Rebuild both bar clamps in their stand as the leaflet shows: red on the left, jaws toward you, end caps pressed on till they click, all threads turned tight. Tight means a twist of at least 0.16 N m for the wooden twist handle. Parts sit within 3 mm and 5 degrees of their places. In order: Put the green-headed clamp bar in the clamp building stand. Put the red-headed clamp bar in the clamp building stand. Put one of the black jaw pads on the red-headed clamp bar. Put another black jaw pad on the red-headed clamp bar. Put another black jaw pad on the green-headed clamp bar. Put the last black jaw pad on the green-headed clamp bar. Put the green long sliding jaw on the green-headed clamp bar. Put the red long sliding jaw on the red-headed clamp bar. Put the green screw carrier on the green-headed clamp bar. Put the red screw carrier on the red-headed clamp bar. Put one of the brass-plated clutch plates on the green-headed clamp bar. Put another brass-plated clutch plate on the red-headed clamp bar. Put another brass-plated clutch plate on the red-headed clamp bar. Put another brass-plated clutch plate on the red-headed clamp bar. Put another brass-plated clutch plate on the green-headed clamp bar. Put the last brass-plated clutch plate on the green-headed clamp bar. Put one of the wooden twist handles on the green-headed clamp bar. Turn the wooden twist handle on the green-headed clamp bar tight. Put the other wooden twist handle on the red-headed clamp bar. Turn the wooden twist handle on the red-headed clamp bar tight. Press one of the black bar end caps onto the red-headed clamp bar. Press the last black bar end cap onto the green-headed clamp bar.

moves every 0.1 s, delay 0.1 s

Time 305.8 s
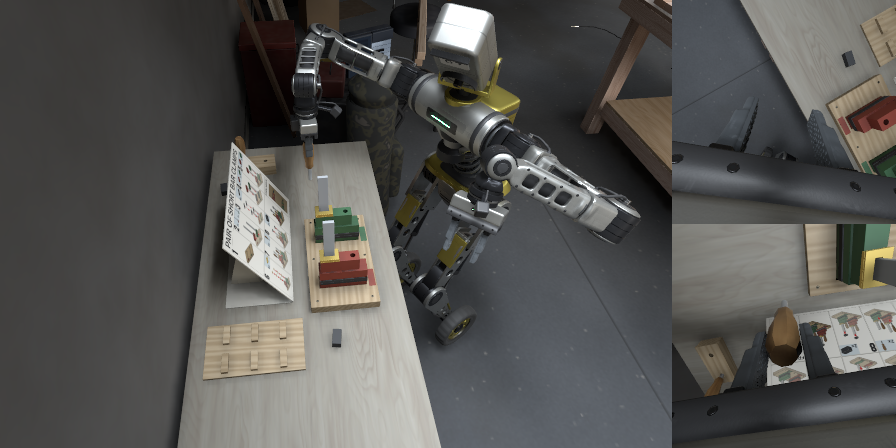C548 R481712516500600500524500403033e488661589 L568696405475591466419500559053e646676412

R526493467500467500500
R528493465500466500500
R531494462500467500500
R532495461500469500500e505493458
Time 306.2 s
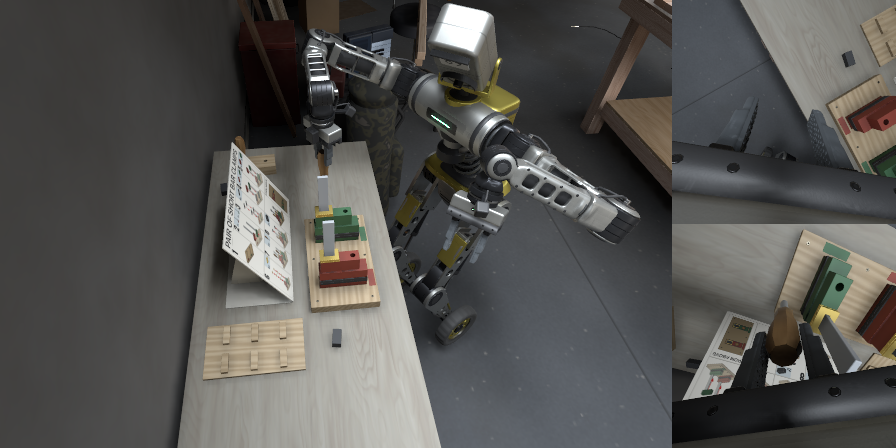C548 R493709501500600501568500427033e487659575 L568696405475591466419500559053e646676412

R531497462499473500500e507494460
R526499468499480500500
R518504478500487500500
R510505488500493500500
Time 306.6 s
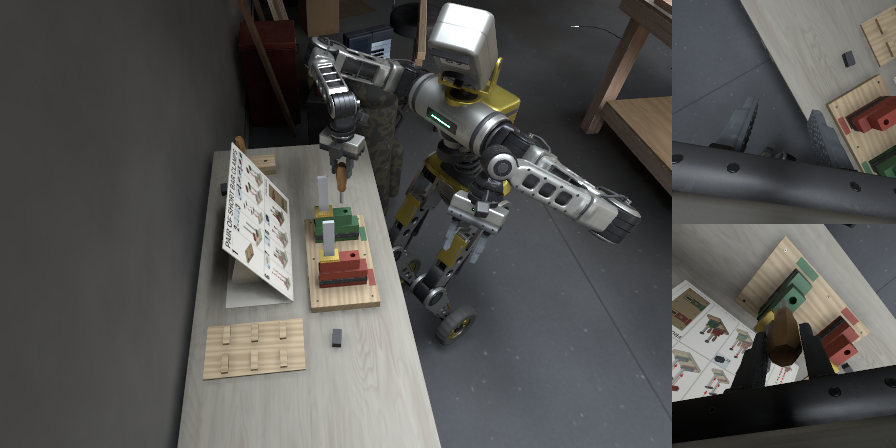C548 R505708486500600500589500455033e490657557 L568696405475591466419500559053e646676412

R503502495
hold
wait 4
R500500501
hold
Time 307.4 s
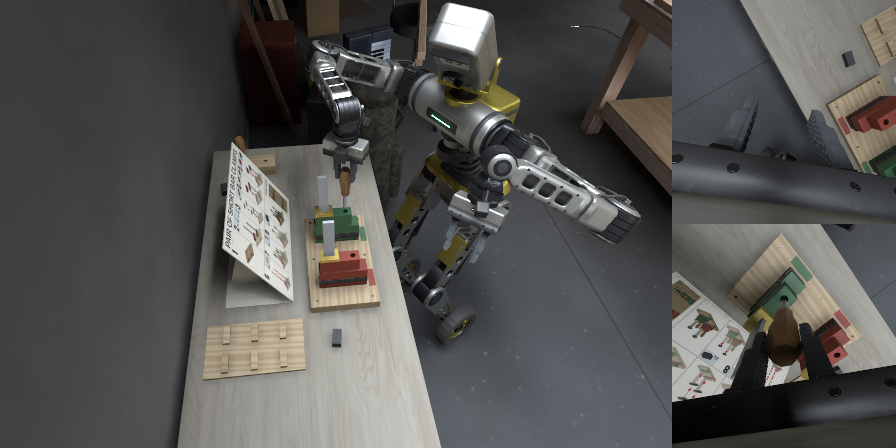C548 R507709484500600500591500459033e491657554 L568696405475591466419500559053e646676412

hold
hold
R500503500
R501506501499500500500
R501508501
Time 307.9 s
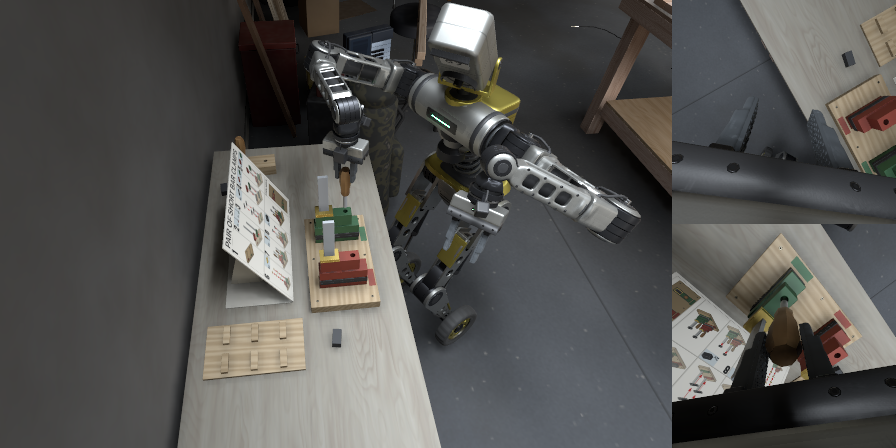C548 R507710484500600500591500459033e490658554 L568696405475591466419500559053e646676412

R500507501
R500507500
R500506500
R501506500
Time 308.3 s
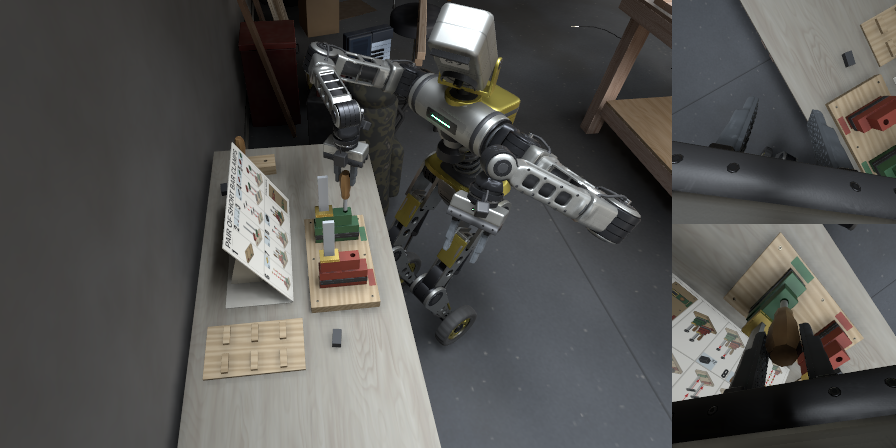C548 R507713484500600500591500459033e490659555 L568696405475591466419500559053e646676412

R500507500
R500510500
R500511500
R500510500
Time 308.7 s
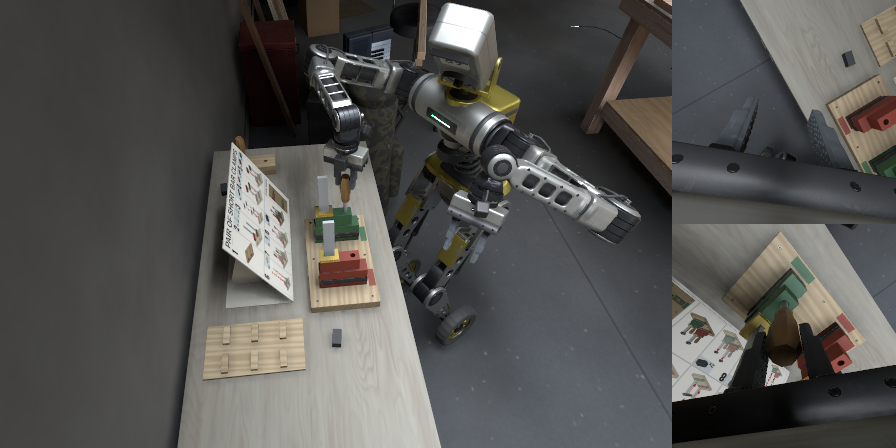C548 R507717484500600499591500459033e489661554 L568696405475591466419500559053e646676412

R500507500
R500504500
hold
hold
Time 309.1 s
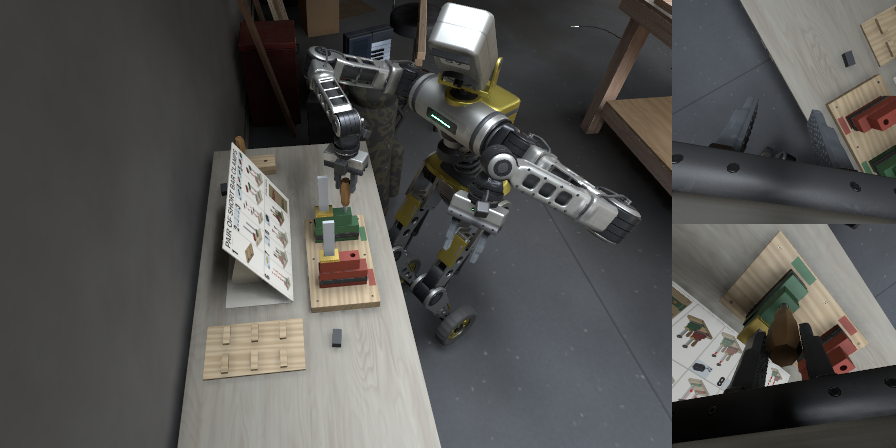C548 R507720484499600499591500459033e489662554 L568696405475591466419500559053e646676412

R500502500500523500500e502495500
R500502500500547500500
R500502500500557500500e504490500
R500502500500557500500
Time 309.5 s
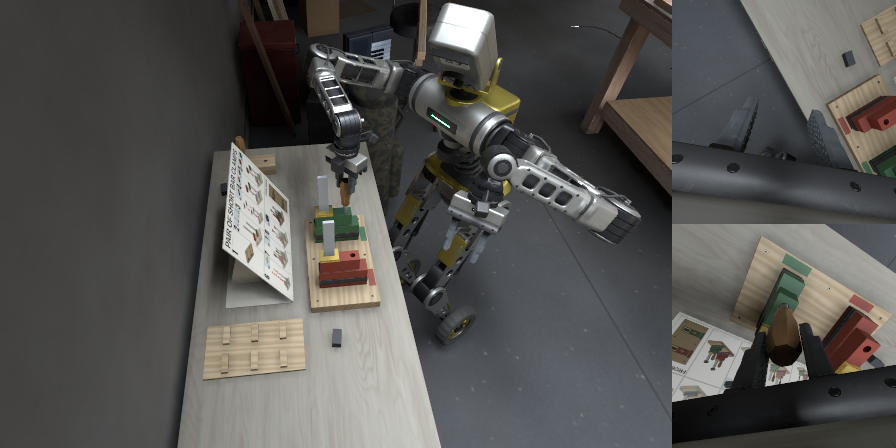C548 R507720484499600500565500424033e489660554 L568696405475591466419500559053e646676412

R500502500500557500500e505489500
R500502500500558500500
R500502500500558500500
R500502500500557500500e506488500
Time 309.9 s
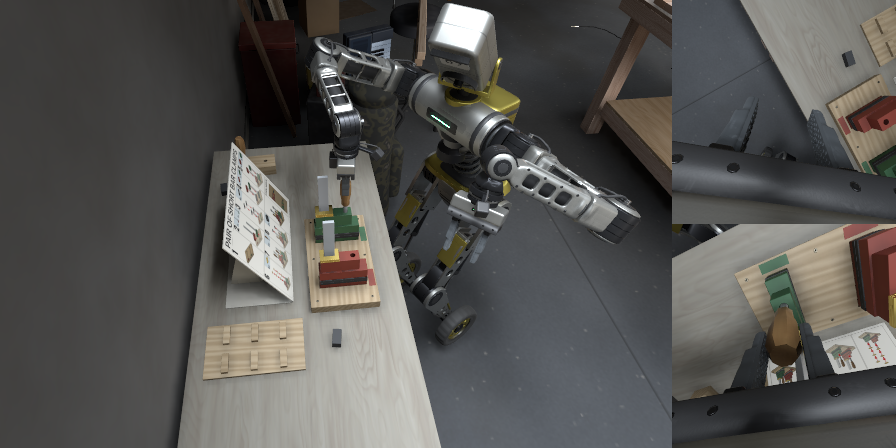C548 R507720484499600500485500401033e491656554 L568696405475591466419500559053e646676412

R500502500500557500500
R500502500500558500500
R499502500500558500500e508486499
R499502500500557500500
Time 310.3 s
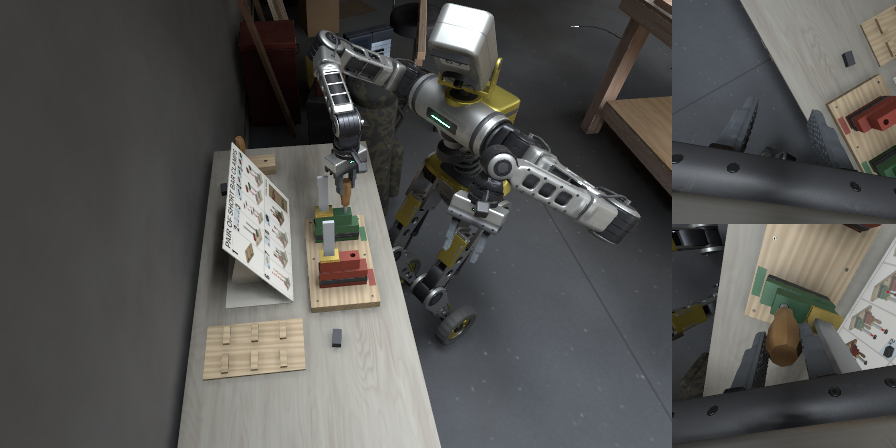C548 R507720484500600501416500446033e494651553 L568696405475591466419500559053e646676412

R500502500500557500500
R500502501500558500500
R500502501500558500500e512485497
R500502500501557500500
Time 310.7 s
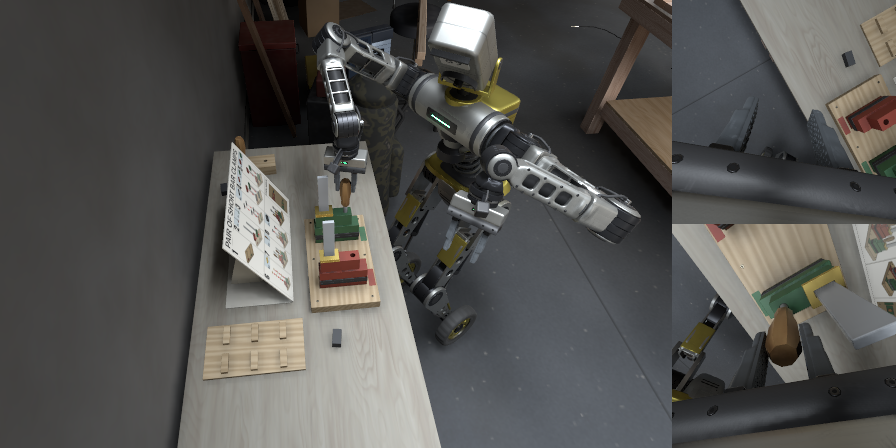C548 R507720484500600500404500528033e498645553 L568696405475591466419500559053e646676412

R500502500501557500500
R500502501500557500500
R500502501500557500500
R500502500501557500500e510491495
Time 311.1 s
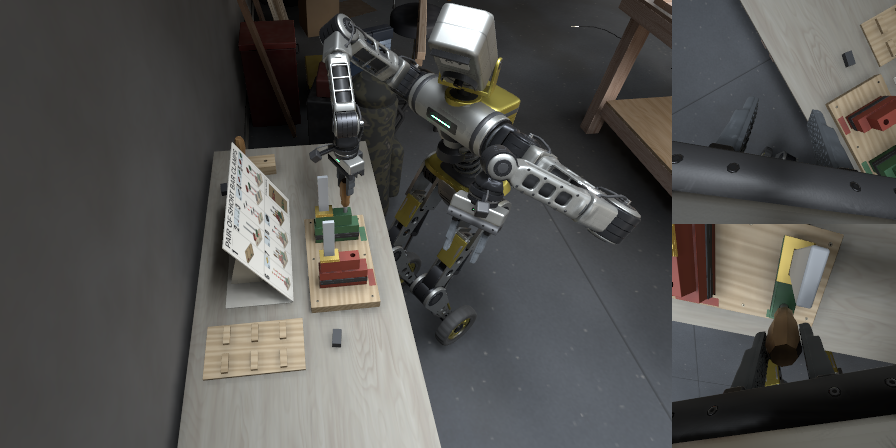C548 R507720484500600500457501590033e503639552 L568696405475591466419500559053e646676412

R500502500501557500500e504496497
R499502501500558500500e500500500
R500502501500558500500
R500502501500557499500e510492496
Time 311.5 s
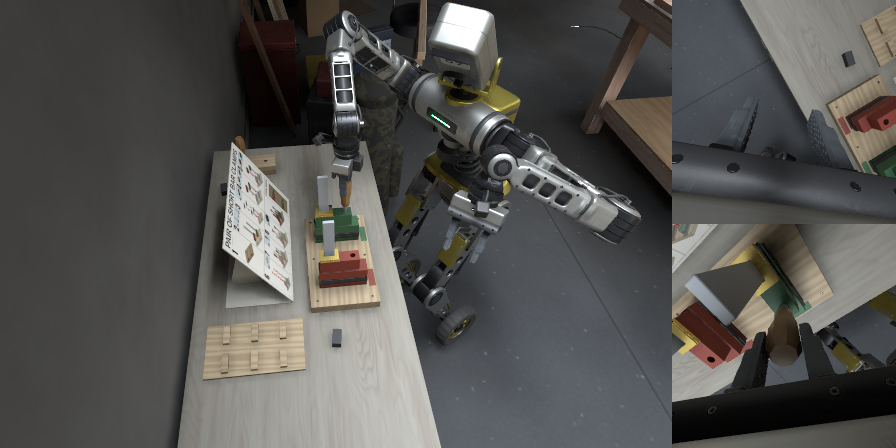C548 R507720484500600499540501592033e505637551 L568696405475591466419500559053e646676412

R500502500501557499500
R500502500501556500500
R500502501501552500500
R500503501500548500500e529486487
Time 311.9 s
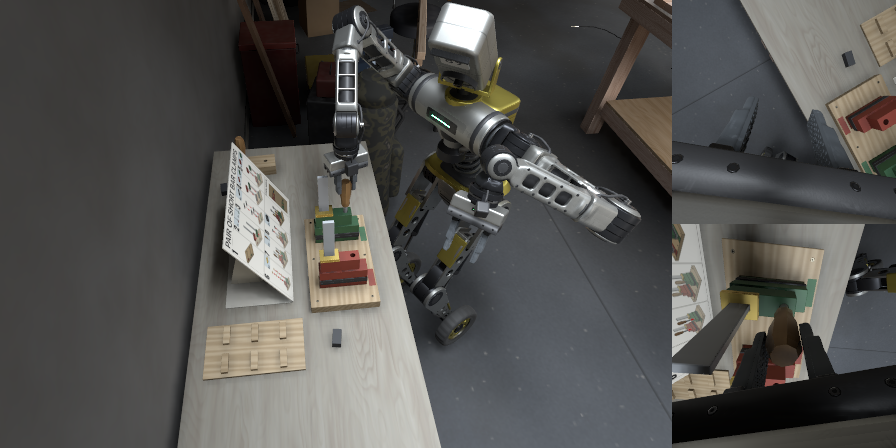C548 R507720484500600499595500532033e512632548 L568696405475591466419500559053e646676412

R500502501500536500500e534486484
R500502500501518500500
hold
hold
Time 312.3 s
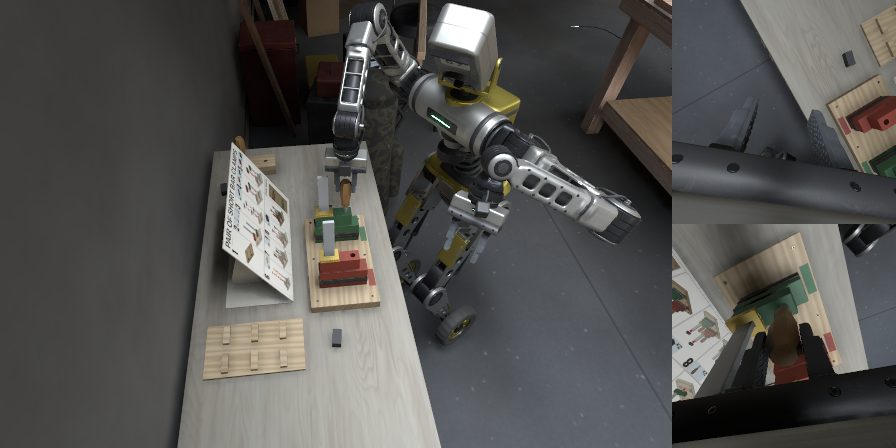C548 R507720484500600499600500490033e522627544 L568696405475591466419500559053e646676412

R500502501
R500502501501500500514
hold
R500502500500499500500
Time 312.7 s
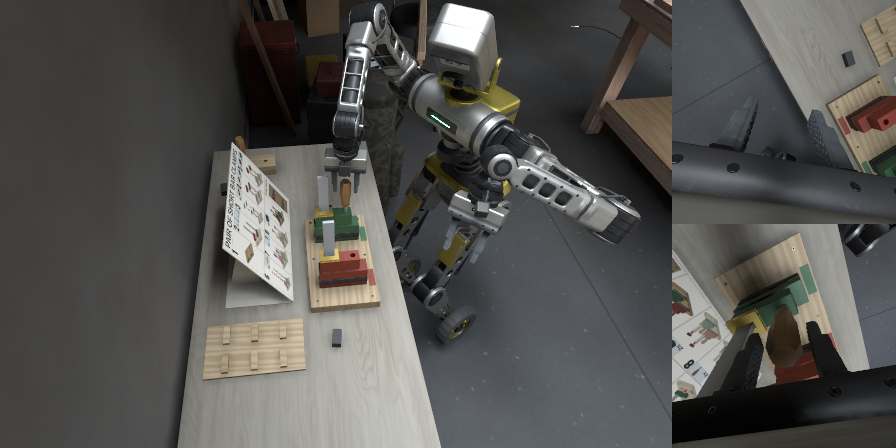C548 R507721484500600499599500490047e522627544 L568696405475591466419500559053e646676412

R500500500
R500500500500486500500
R500500501500463500500
R500500501500447500500
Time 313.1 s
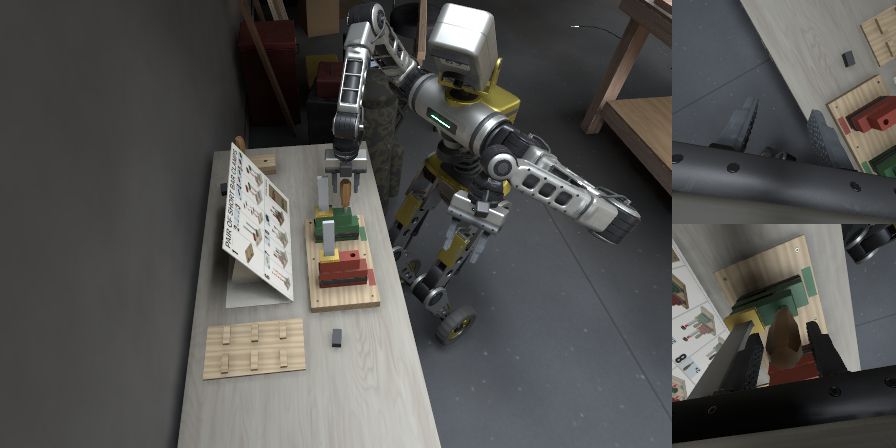C548 R507721484500600499600500506047e521628544 L568696405475591466419500559053e646676412

R501500501500441500500e470515512
R501499500500441500500e462524515
R499500500500441500500
R498500500500441500500
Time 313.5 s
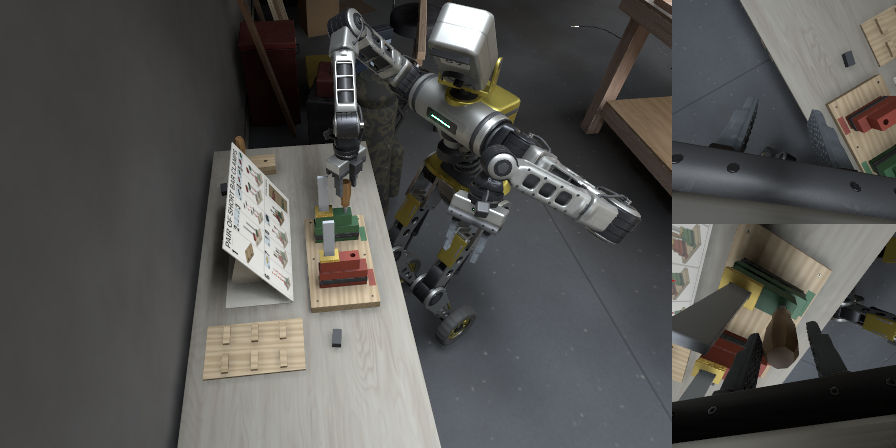C548 R507721485501600500560500580047e508634550 L568696405475591466419500559053e646676412

R500500499500441500500
R500500500500441500500
R500500500500441500500
R500500500500441500500
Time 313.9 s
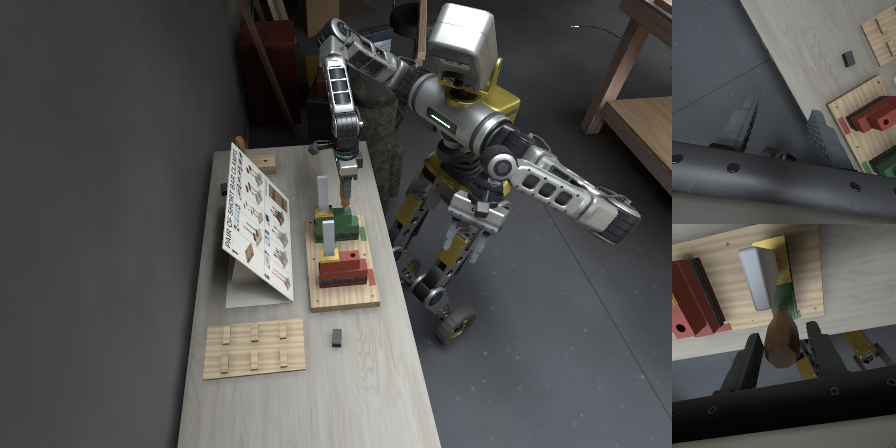C548 R507721485501600500475500597047e500643552 L568696405475591466419500559053e646676412

R500500500500441500500
R500500500500441500500
R500500501500440500500e493511502
R501500500500440500500
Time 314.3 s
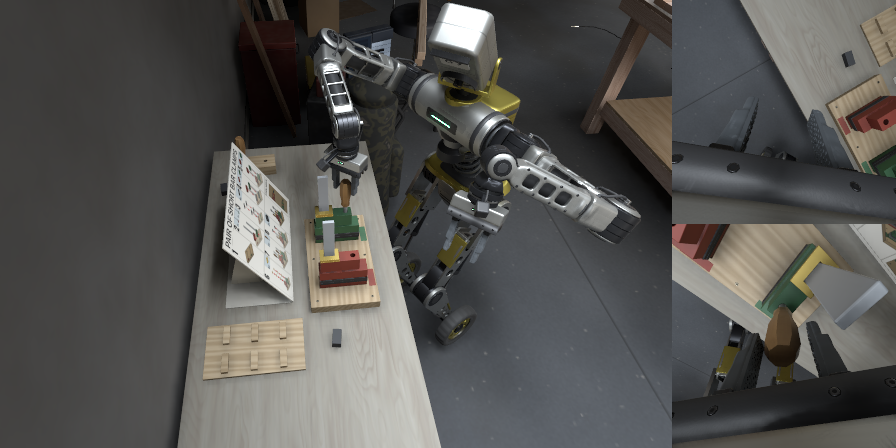C548 R507721485500600501409500542047e495650553 L568696405475591466419500559053e646676412

R501500500500441500500
R500500500500441500500
R499500500500441500500e494511501
R500500500500441500500
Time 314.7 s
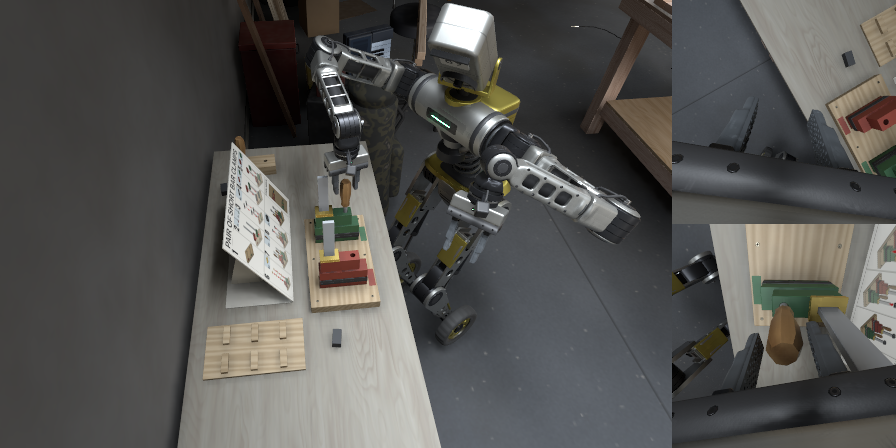C548 R507721485499600500410500456047e492655554 L568696405475591466419500559053e646676412

R500500500500440500500
R500500500500440500500
R500500500500441500500e497508500
R500500500501454500500
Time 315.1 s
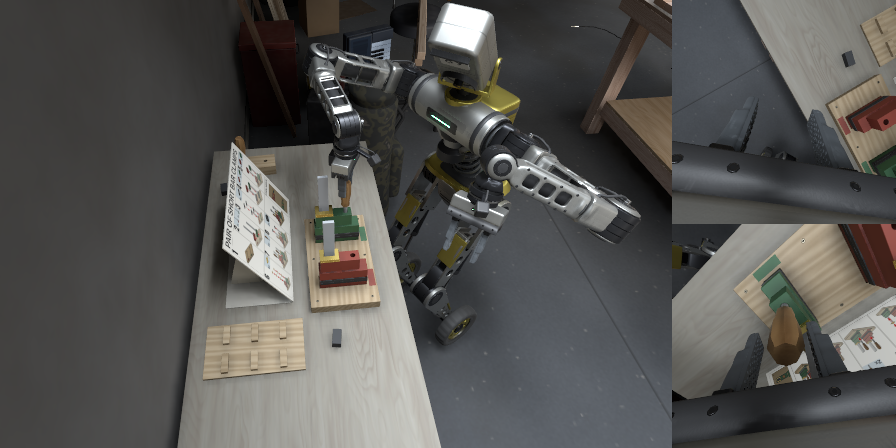C548 R507721485499600500478499402047e489660554 L568696405475591466419500559053e646676412

R500500500501477500500
hold
hold
R500500500500501500460
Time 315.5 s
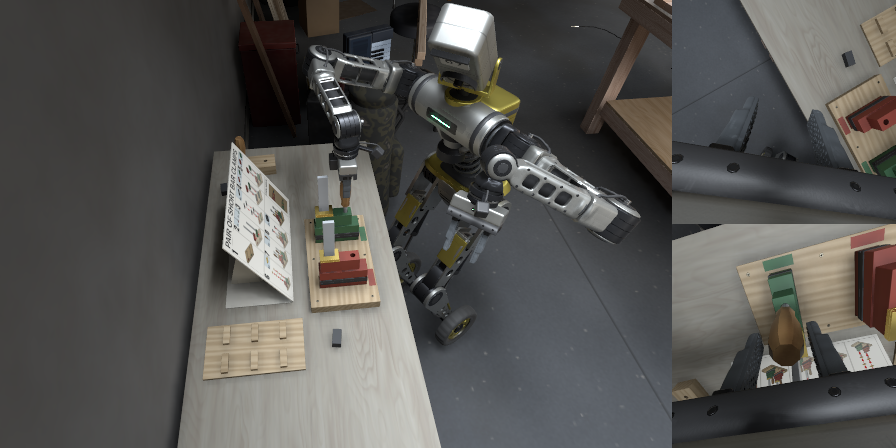C548 R507721485499600500509500400047e489661554 L568696405475591466419500559053e646676412

R500500500500501500460
R500500500500500500460
R500500500500500500490
R500500500500504500490
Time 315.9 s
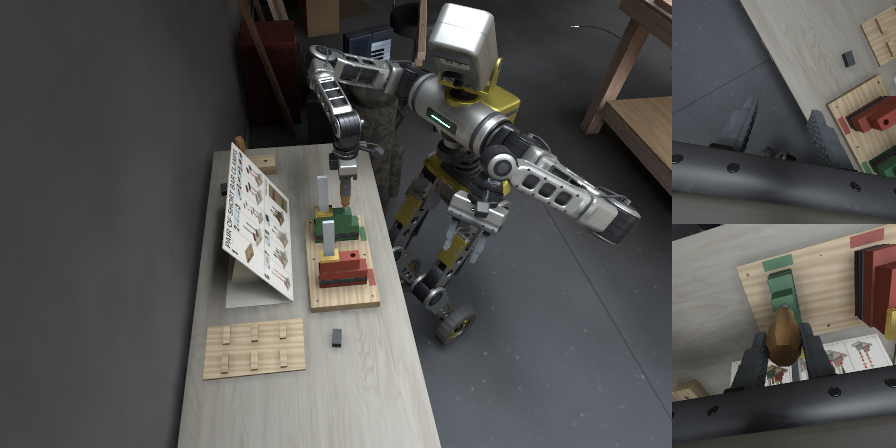C548 R507721485499600500509500400033e489661554 L568696405475591466419500559053e646676412

R500500500500525500490
R500500500500546500500
R500500500500557500500e504489500
R500500500500559500500
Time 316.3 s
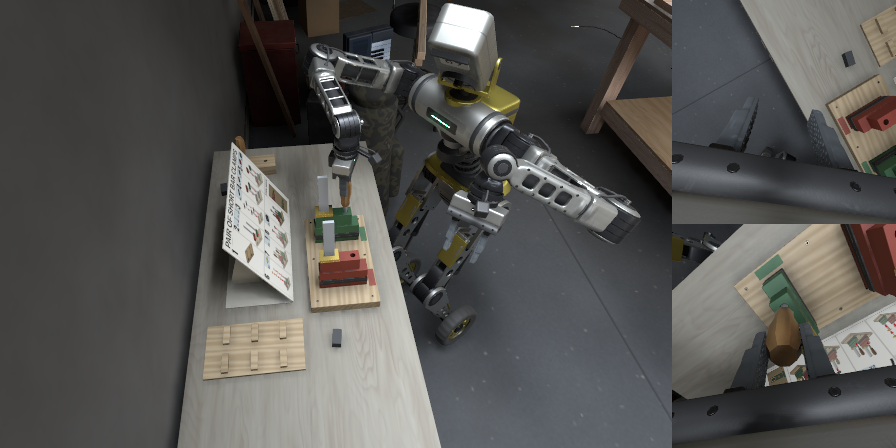C548 R507721485500600501463500407033e489660554 L568696405475591466419500559053e646676412

R500500500500559500500
R500500501500559501500e506487500
R500500501500559501500
R500500500500559501500
